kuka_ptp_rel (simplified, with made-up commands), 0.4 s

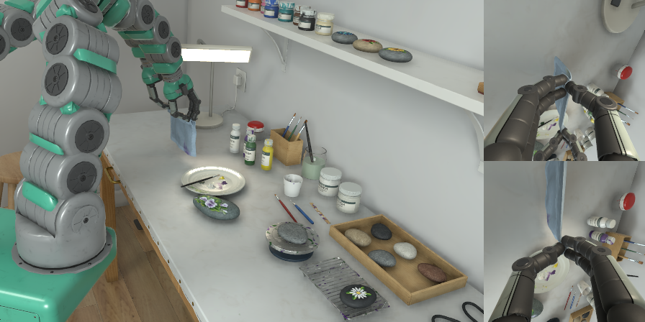R joints 25 9 -28 20 44 15 27, 720 -257 164, 36 -23 -90, 69 -58 42, 0, tips 0 -8 144, 12 4 146, -12 6 146. L joints -18 21 -3 7 12 23 159, 807 -155 165, 24 -27 -93, 69 -63 36, 0, tips 0 10 145, 12 -4 147, -12 -4 146. Camera -694 -693 697, 89 17 -42, 21 -98 7

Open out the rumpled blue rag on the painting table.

R: PTP_REL {A1 -1.75, A2 -0.26, A3 -0.69, A4 0.88, A5 3.09, A6 -0.53, A7 -1.36}
L: PTP_REL {A1 0.05, A2 -0.95, A3 0.04, A4 1.91, A5 0.76, A6 -1.55, A7 -1.37}
